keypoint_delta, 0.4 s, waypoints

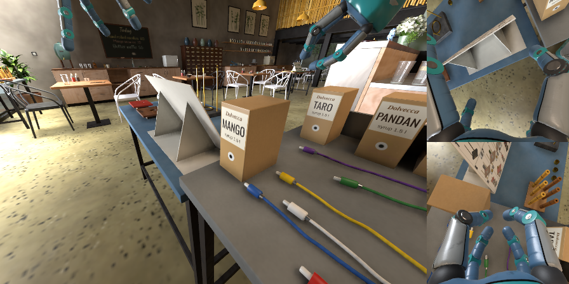R 204 -7 359, -47 76 45, 88 39 26, 25, tips 0 -19 123, 19 0 123, 0 19 123, -19 0 123. L -187 -62 370, 30 87 40, 79 0 -61, 112, tips 0 63 123, 96 0 109, 0 -62 123, -97 0 108. Base. Head 26 28. Camera 245, 0 46 89, 100 0 0

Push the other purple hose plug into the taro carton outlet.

R500501501504501500496497498t500501500i500500500m500500499r499500500 L500500500503500497496499502t500501500i500500500m500500500r500500499 B550505398 E500500
